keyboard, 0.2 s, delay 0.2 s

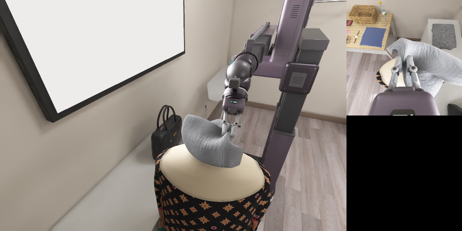R 136 302 383, -29 58 -76, -93 0 36, 9. Camera 1654, -3 53 85, 100 5 0

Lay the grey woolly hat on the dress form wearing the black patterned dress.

> z29
